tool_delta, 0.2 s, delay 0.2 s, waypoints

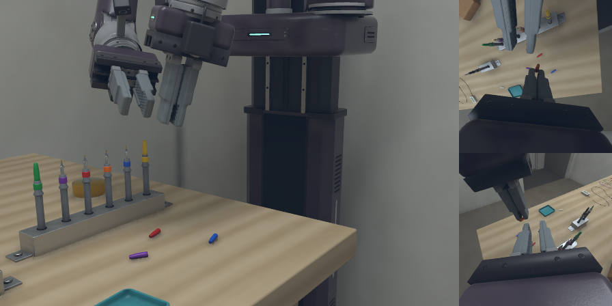R -125 80 656, 31 40 -86, -90 -17 -40, 20. L -73 88 612, -26 97 -2, 90 25 36, 6. Camera 251, 0 22 98, 100 1 0

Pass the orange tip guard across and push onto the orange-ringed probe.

R495479497496498494500 L510490496499506496501
